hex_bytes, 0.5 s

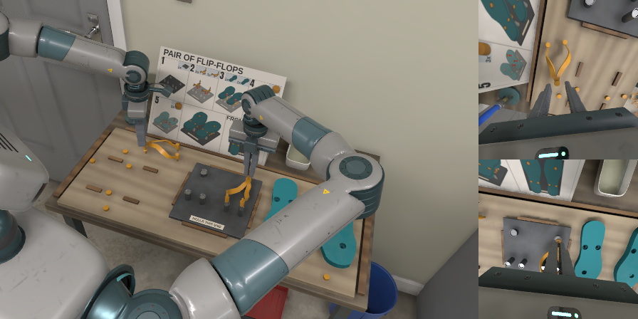R 104 869 767, 1 100 0, 96 -1 -29, 5. L -227 883 895, -2 100 2, 9 2 -100, 36. Base. Camera 978, 6 73 68, 100 -9 0

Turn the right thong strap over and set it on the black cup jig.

80A7FC89681180F7FFFFF7F47F18EB7D981C815B8E800800800
